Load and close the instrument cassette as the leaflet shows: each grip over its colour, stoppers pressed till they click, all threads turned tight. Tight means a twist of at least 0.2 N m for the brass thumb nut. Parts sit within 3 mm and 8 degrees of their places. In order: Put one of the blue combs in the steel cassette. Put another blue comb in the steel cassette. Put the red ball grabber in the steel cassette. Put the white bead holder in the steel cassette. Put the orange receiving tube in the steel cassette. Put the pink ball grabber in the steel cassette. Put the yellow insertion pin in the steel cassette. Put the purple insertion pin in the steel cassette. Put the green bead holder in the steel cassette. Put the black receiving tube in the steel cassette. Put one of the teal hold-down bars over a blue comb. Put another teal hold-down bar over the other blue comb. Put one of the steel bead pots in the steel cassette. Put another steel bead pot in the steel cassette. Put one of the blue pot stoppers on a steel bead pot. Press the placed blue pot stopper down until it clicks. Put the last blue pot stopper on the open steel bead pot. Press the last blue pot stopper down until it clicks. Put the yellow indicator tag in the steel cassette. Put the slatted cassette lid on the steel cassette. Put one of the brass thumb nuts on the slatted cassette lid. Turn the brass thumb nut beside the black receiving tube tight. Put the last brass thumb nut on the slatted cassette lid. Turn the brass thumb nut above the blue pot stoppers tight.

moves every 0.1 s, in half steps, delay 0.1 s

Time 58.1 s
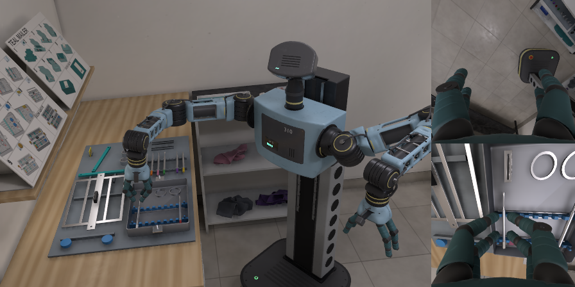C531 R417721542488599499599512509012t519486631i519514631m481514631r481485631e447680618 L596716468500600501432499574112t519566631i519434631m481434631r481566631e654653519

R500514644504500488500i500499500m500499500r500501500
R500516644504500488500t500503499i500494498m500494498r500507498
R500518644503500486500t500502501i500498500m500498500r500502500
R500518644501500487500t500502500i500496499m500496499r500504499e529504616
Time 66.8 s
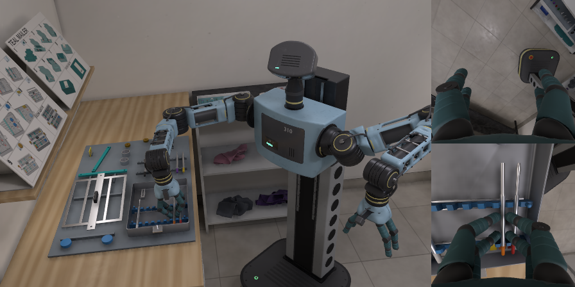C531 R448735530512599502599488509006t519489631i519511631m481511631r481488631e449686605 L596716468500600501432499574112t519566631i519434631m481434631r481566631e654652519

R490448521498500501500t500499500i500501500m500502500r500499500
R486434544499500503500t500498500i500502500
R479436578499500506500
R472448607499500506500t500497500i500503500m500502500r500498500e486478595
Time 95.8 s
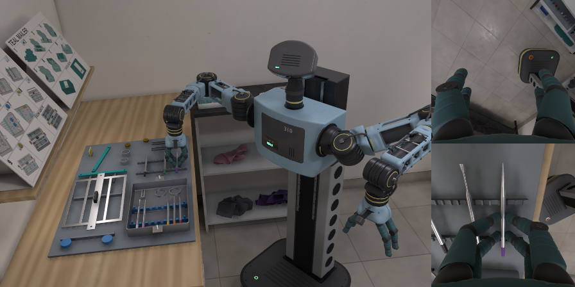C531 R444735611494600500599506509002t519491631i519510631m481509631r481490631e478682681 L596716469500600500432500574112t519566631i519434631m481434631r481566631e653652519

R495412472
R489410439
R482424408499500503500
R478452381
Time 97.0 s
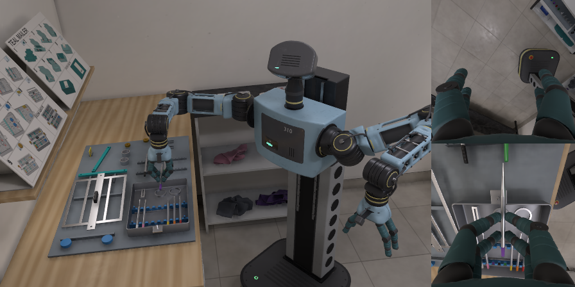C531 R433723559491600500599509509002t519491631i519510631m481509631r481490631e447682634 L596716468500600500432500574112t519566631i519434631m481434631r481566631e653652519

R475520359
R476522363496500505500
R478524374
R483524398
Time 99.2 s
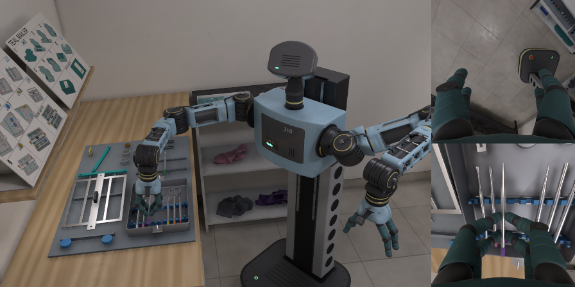C531 R427731528488599499599512509002t519491631i519510631m481509631r481490631e450685603 L596716468500600501432499574112t519566631i519434631m481434631r481566631e654652519

R502522503t500506498i500491496m500491496r500509496e499500498
R501514504t500502499i500497499m500497499r500503499e499498498
Rt500499500i500501500m500501500r500499500
R499502503t500497500i500503500m500503500r500497500
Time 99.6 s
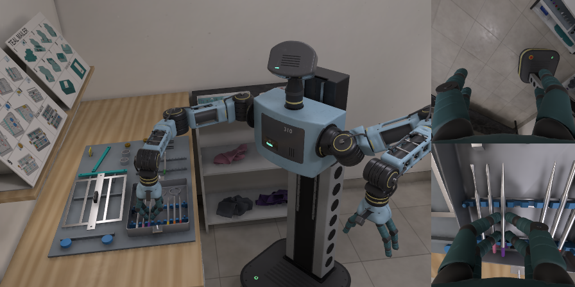C531 R427735528488599499599512509004t519490631i519510631m481510631r481490631e450685603 L596716468500600501432499574112t519566631i519434631m481434631r481566631e654652519

hold
hold
Rr500498500
Rt500498500r500498500
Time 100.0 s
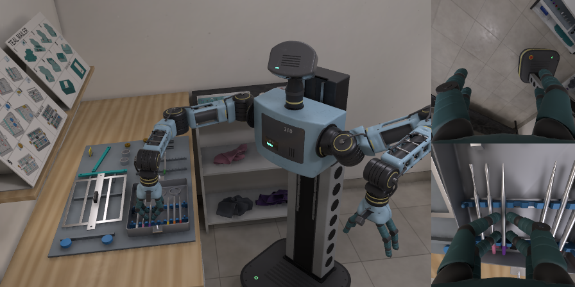C531 R427735528488599499599512509008t519489631i519513631m481512631r481488630e450685603 L597716468500600501432499574112t519566631i519434631m481434631r481566631e653652519

Rr500497501
Rr500497501
hold
Rt500498501r500497501
hold
R499494503
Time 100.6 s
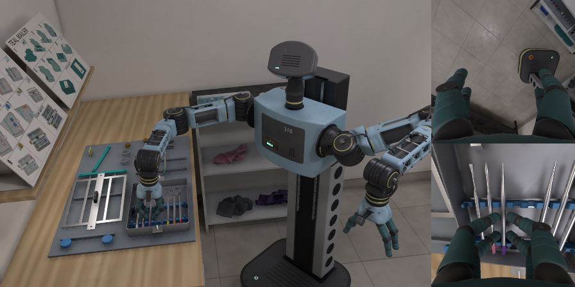C531 R427735528488599499599512509009t519488630i519513631m481513631r481488630e450685603 L597716468500600501432499574112t519566631i519434631m481434631r481566631e653652519

R502482503r500496501
R502462513
R503440532501500497500m500501500r500499500
R503432561499500496500r500501500
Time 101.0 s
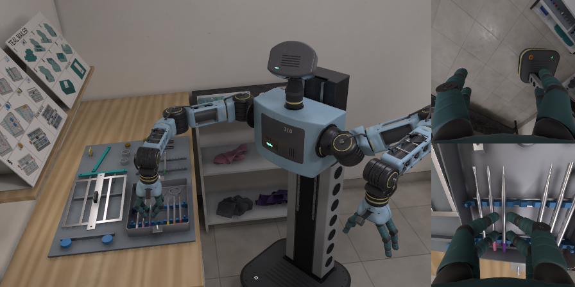C531 R427732529488599499599512509010t519486631i519513631m481513631r481485631e449685604 L596716468500600501432499574112t519566631i519434631m481434631r481566631e653652519

R505440594501500494500r500502500
R504458621502500492500t500499500i500502500m500502500r500501500
R504476639502500492500r500499500
R503488644502500489500r500499500
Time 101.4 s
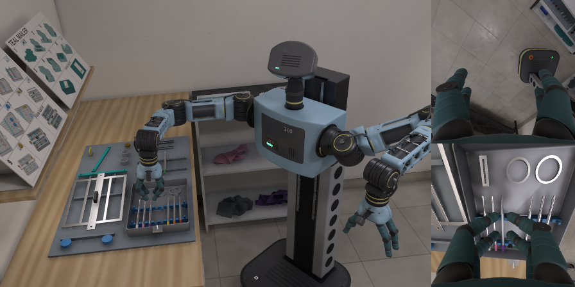C531 R428722545491600499599509509012t519485631i519514631m481514631r481486631e447682620 L596716468500600501432499574112t519566631i519434631m481434631r481566631e654652519

R504494646502500489500
R506496645502500489500t500503499i500496499m500495499r500505499
R506498645503498491500t500506498i500490497m500490497r500510497
R507498646503498491500t500502499i500497499m500497499r500503499
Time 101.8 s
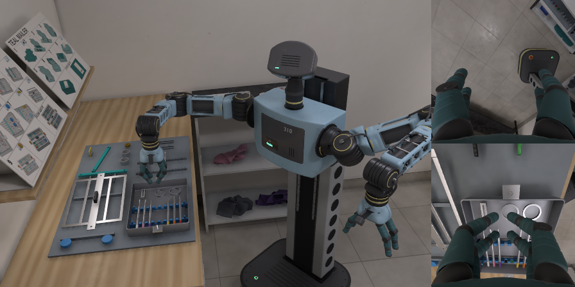C531 R429722565496600499599504509010t519487631i519513631m481513631r481487631e448683636 L596716468500600501432499574112t519566631i519434631m481434631r481566631e653652519

R507500646502500489500t500499501i500502501m500502501r500498501
R507502646502500489500
R506506645502500489500m500503501
R507518639503500491500
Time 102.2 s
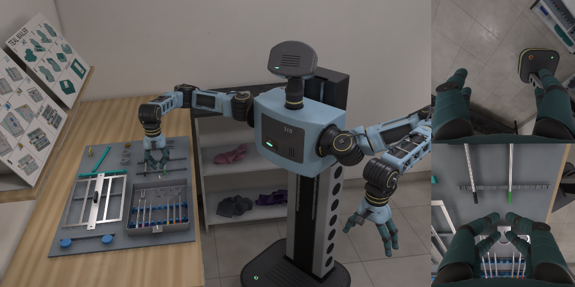C531 R429722591501600499600499509009t519487631i519513631m481512631r481488631e457683660 L596716468500600501432499574112t519566631i519434631m481434631r481566631e653652519

R504534629503500491500
R506544603
R504548568
R503538537502500496500
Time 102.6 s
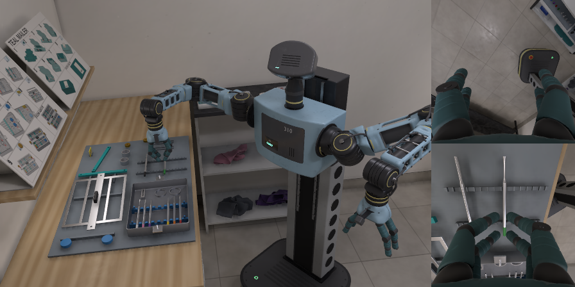C531 R430727607505600500599495509010t519487631i519513631m481513631r481487631e465683671 L596716469500600501432499574112t519566631i519434631m481434631r481566631e653652519

hold
hold
hold
R501500502
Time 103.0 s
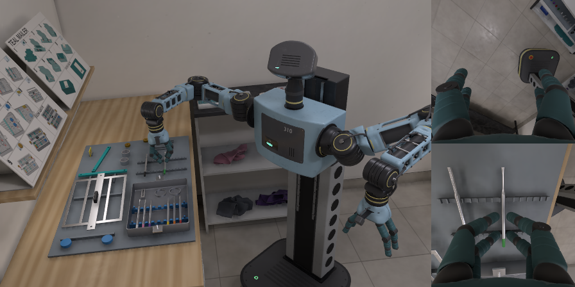C531 R430731610506600501599493509010t519487631i519513631m481513631r481487631e468683674 L596716468500600500432500574112t519566631i519434631m481434631r481566631e653652519

R501500502
hold
hold
hold
R502500499
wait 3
R503506501
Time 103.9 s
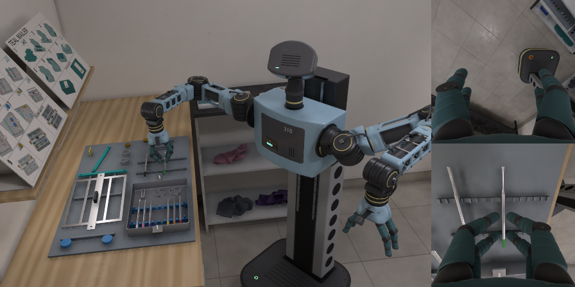C531 R430731610507600501599493509010t519487631i519513631m481513631r481487631e468683673 L596716468500600500432500574112t519566631i519434631m481434631r481566631e653652519

R503514501
R504522502
R504526502
R503524501
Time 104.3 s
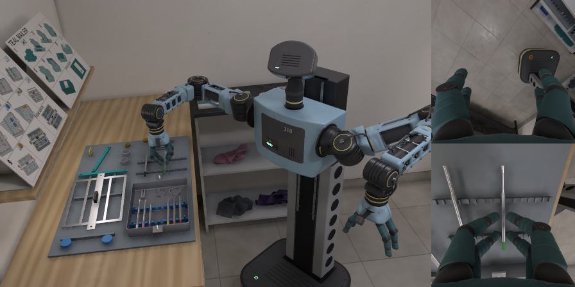C531 R430734610507600501599493509010t519487631i519513631m481513631r481487631e468683674 L596716469500600500432500574112t519566631i519434631m481434631r481566631e653652519

R503522501
hold
R503508501
hold
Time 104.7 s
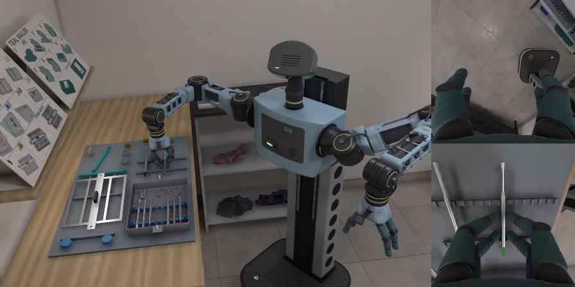C531 R431737610507600501599493509010t519487631i519513631m481513631r481487631e468683674 L596716469500600500432500574112t519566631i519434631m481434631r481566631e653652519

Rt500506500i500495500m500495500r500505500
hold
Rt500506500i500495500m500495500r500506500
Rt500503498i500497498m500497498r500503498
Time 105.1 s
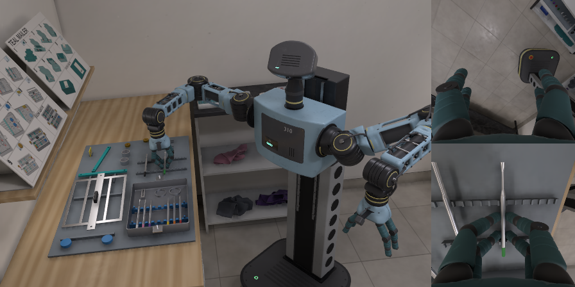C531 R431737610506600501599493509004t519490632i519511632m481511632r481490632e468683674 L596716468500600500432500574112t519566631i519434631m481434631r481566631e653652519

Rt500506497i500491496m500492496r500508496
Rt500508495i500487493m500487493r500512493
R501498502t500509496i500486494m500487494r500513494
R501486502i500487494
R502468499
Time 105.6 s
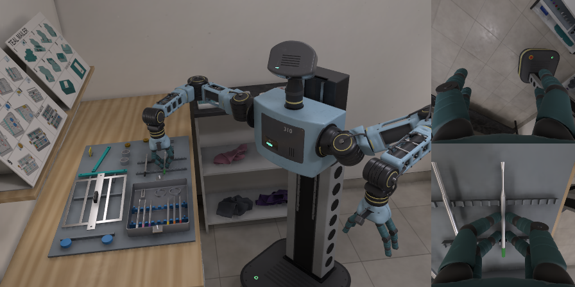C531 R431737610507600501599493509003t519491631i519510631m481510631r481491631e468683674 L596716469500600500432500574112t519566631i519434631m481434631r481566631e653652519

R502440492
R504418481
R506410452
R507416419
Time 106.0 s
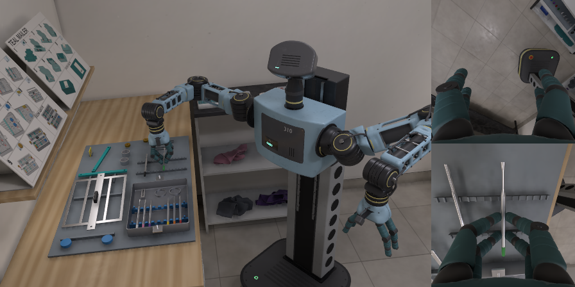C531 R431728608506600501599494509000t519494630i519506629m481506629r481494629e466683672 L596716469500600500432500574112t519566631i519434631m481434631r481566631e653652519

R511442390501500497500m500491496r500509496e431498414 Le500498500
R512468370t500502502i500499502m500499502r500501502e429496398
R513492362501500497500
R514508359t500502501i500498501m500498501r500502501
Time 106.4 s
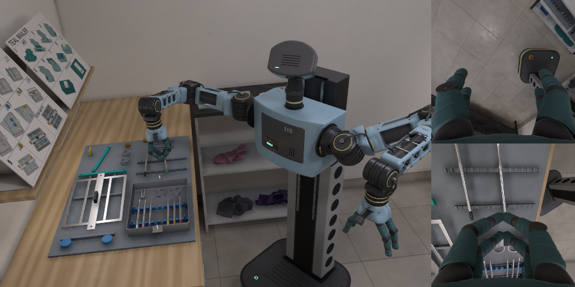C531 R432719594507600501599493509000t519494630i519507630m481507630r481494630e458683661 L596716469500600500432500574112t519566631i519434631m481434631r481566631e653652519

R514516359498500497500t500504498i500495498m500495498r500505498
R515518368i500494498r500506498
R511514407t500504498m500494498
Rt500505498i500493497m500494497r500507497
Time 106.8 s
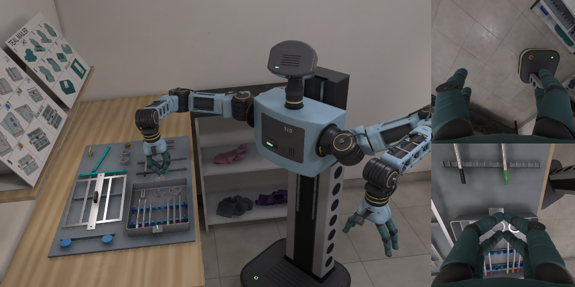C531 R434721569509600501599491509000t519495631i519507632m481507631r481494632e448683639 L596716468500600500432500574112t519566631i519434631m481434631r481566631e653652519

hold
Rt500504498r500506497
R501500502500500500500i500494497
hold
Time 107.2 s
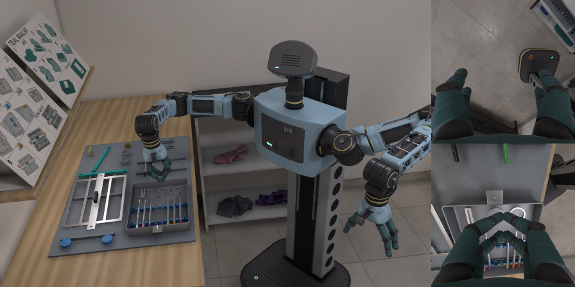C531 R435722565509600501599491509000t519495631i519507632m481507631r481494631e448684637 L596716469500600500432500574112t519566631i519434631m481434631r481566631e653652519

hold
Rt500503499
R502496506t500502499i500496498m500496498r500504498
R500488514t500497499i500501499m500501499r500499499
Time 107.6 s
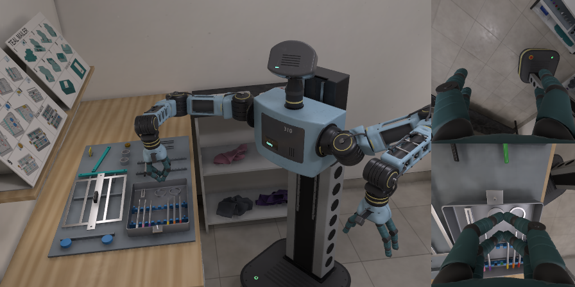C531 R435722565509600501599491509000t519495631i519507631m481507631r481494631e448684637 L596716468500600501432499574112t519566631i519434631m481434631r481566631e653652519

R498486536t500491500i500507500m500507500r500492500
R495490567499498503500t500490500i500509500m500509500r500490500
R493502595499496503500t500494500i500506500m500505500r500494500
R492514618499496503500i500502500m500502500
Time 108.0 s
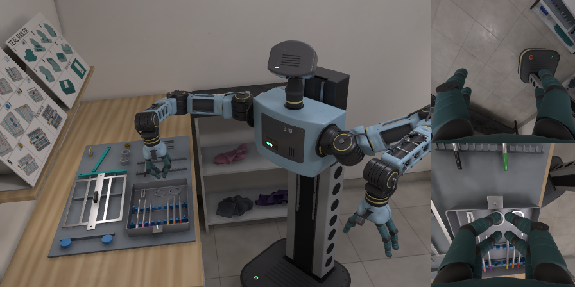C531 R434720571509600501599491510011t519486631i519513631m481513631r481487631e450683645 L596716468500600501432499574112t519566631i519434631m481434631r481566631e653652519

R491524628499496503500t500501500
R492530632501496502500
R491532631501496502500
R491534623501496502500t500501500i500499500m500499500r500501500
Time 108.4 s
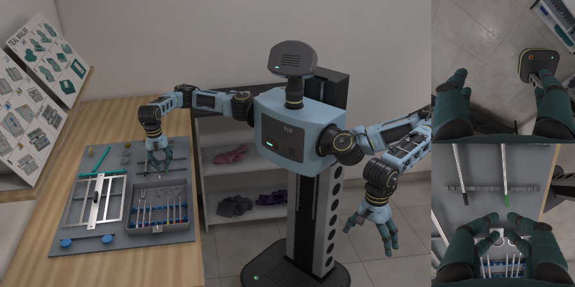C531 R432724591507600500599493512012t519486631i519514631m481514631r481486631e458683662 L596716469500600501432499574112t519566631i519434631m481434631r481566631e653652519

R492532608501496502500
R495530581
R498522553
hold
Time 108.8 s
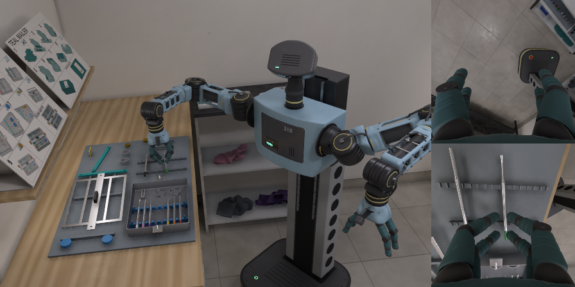C531 R431729608506600500599494514010t519487631i519513631m481513631r481487631e467682673 L596716469500600500432499574112t519566631i519434631m481434631r481566631e653652519

hold
hold
hold
R503504501498496501500
R504510499496494501500
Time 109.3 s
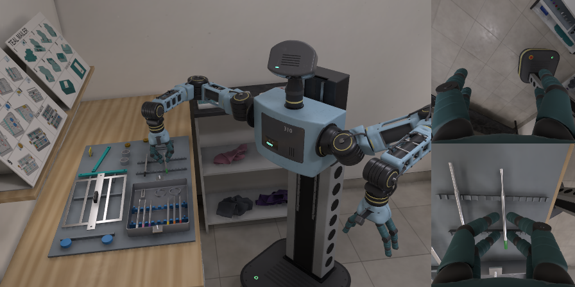C531 R431730610506600501599494514010t519487631i519513631m481513631r481487631e468682674 L596716468500600500432500574112t519566631i519434631m481434631r481566631e653652519

R506518498494492499500
R506524498494492499500
R504526499494494499500
R503526501
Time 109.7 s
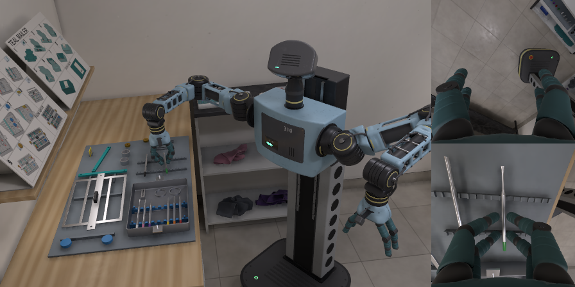C531 R431733609506600499598494518010t519487631i519513631m481513631r481487631e469682674 L596716469500600500432500574112t519566631i519434631m481434631r481566631e653652519

R503518501
hold
hold
Rt500505500i500495500m500496500r500505500
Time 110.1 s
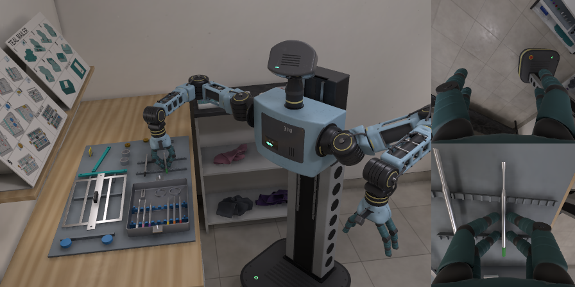C531 R432736609507600497598494520010t519487631i519513631m481513631r481487631e469682675 L596716469500600500432500574112t519566631i519434631m481434631r481566631e653652519

hold
Rt500505500i500495500m500496500r500505500
Rt500501499i500497499m500498499r500502499
Rt500504498i500492497m500493497r500507497
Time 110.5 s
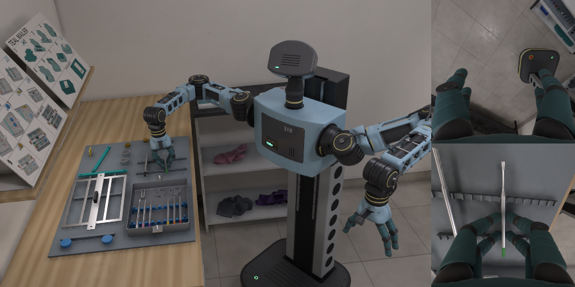C531 R432736609507600497598494520005t519490632i519511632m481511631r481490632e469682675 L596716469500600500432500574112t519566631i519434631m481434631r481566631e653652519

Rt500507496i500487493m500488494r500512494
R501498502t500508496i500486493m500487494r500513494
R501486502i500487494
R502468499t500507497
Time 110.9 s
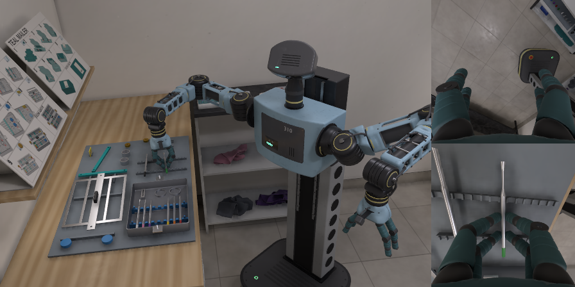C531 R432736609507600497598494520003t519491630i519510631m481510630r481491631e469682675 L596716469500600500432500574112t519566631i519434631m481434631r481566631e653652519

R502440489
R503416473
R506412445502502499500
R508422414502504499500
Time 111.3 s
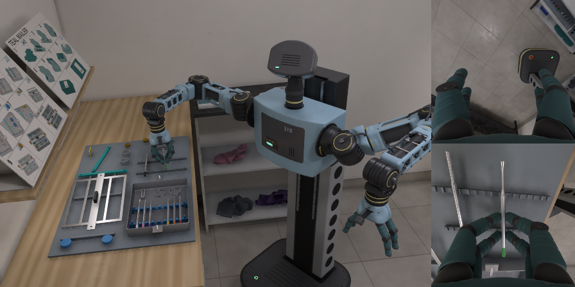C531 R432727607506600497598494519003t519491630i519510631m481510630r481491631e466682672 L596716469500600500432500574112t519566631i519434631m481434631r481566631e653652519

R510450388503504498500
R510476371503504498500e427504395 Le500500500
R511498366502504496500
R512508363501506497500
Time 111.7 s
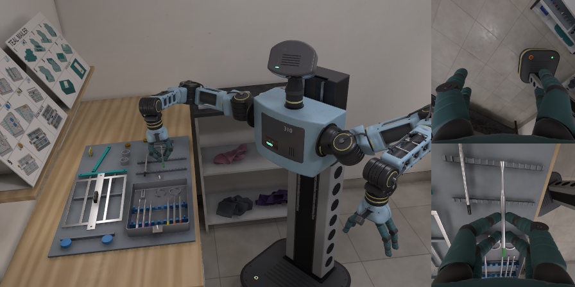C531 R433719590508600499598492517003t519491630i519510631m481510630r481491631e455683656 L596716468500600500432500574112t519566631i519434631m481434631r481566631e653652519

R513514362501506497500
R513518362
R513520362502504499500
R513520362502506499500
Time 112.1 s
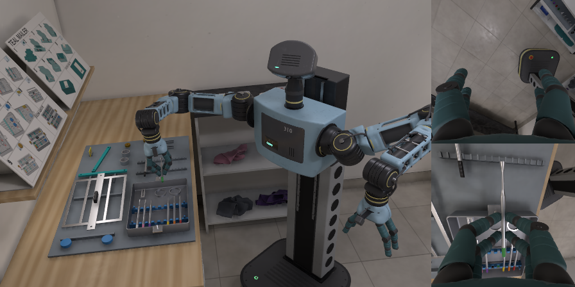C531 R435721567510600500598490514003t519491630i519510631m481510630r481491631e448684637 L596716468500600500432500574112t519566631i519434631m481434631r481566631e653652519

R512522363e489498369
R512522363499506498500
R511522368499506498500
R510524378
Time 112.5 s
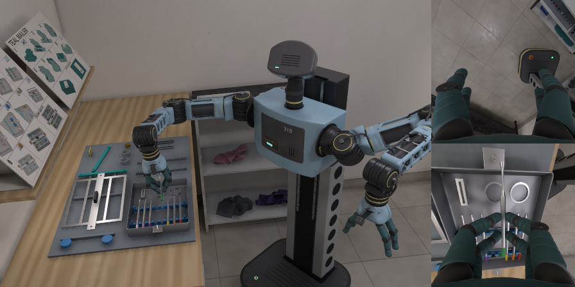C531 R436725545511599502599489511003t519491630i519510631m481510630r481491631e447684615 L596716468500600500432500574112t519566631i519434631m481434631r481566631e653652519

R509524404500504500500
R505522433
R502516464
hold
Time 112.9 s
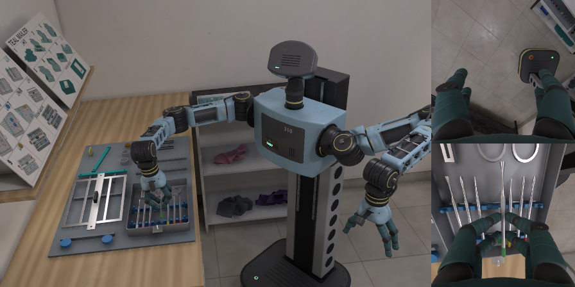C531 R438728530512599502599488509003t519491630i519510631m481510630r481491631e450685602 L596716468500600500432499574112t519566631i519434631m481434631r481566631e653652519

hold
hold
hold
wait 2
R499498503
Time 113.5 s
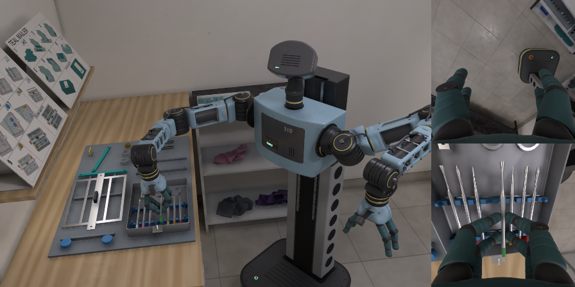C531 R438729529512599501599488509003t519491630i519510631m481510630r481491631e450685602 L596716468500600501432499574112t519566631i519434631m481434631r481566631e653652519

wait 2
R501510504
R501524504
R501532504
R501532504t500505498i500490496m500491496r500509496
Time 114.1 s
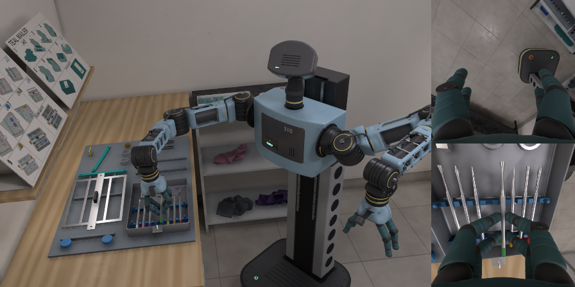C531 R438732529512599501599488509003t519491630i519510631m481510630r481491631e450686602 L596716468500600501432499574112t519566631i519434631m481434631r481566631e653652519

R501524504t500502500i500497499m500497499r500503499
Rt500499500i500501500m500501500r500499500
Rt500498500i500502500m500502500r500498500
hold
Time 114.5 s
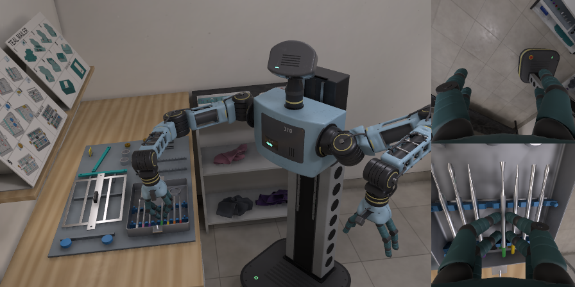C531 R437735529512599501599488509005t519489631i519511631m481511631r481489631e450688602 L596716468500600501432499574112t519566631i519434631m481434631r481566631e653652519

hold
Ri500501500r500498500
Rt500499500
Rm500501500
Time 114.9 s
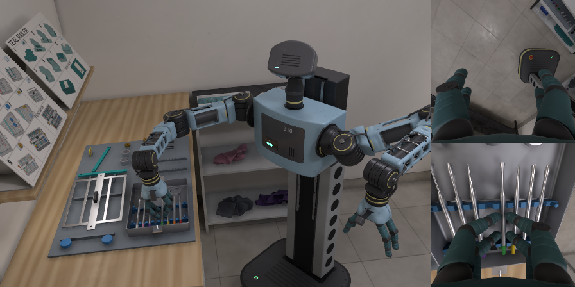C531 R437735529512599501599488509008t519488631i519512631m481512631r481487631e450688602 L596716468500600501432499574112t519566631i519434631m481434631r481566631e653652519

Ri500501500
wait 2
Rt500504500i500495500m500496500r500505500
hold
Rt500504500r500505500
Rt500499500i500501500m500496500r500505500
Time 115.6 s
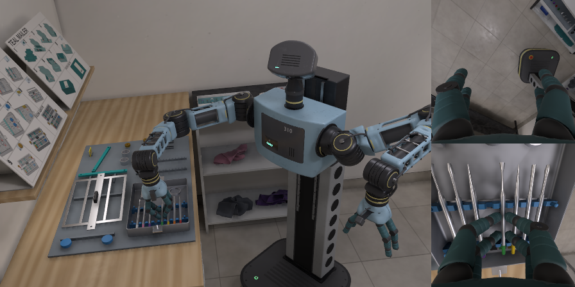C531 R438735529512599501599488509003t519490631i519510631m481510631r481490631e450688602 L596716468500600501432499574112t519566631i519434631m481434631r481566631e653652519

Rt500502499i500496498m500497499r500504498
Rt500504499i500492497m500494498r500507497
R500500500
R501500497t500503499i500494498m500495497r500506497
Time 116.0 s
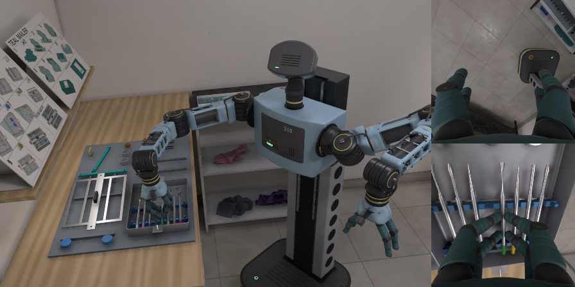C531 R438735529512599501599488509001t519491631i519508631m481509631r481491631e450688602 L596716468500600501432499574112t519566631i519434631m481434631r481566631e653652519

Rt500501499i500497499m500498499r500503499
Rt500499500i500501500m500501500r500499500
Rt500497500i500503500m500503501r500497501
Rt500496500i500504500m500504500r500496500
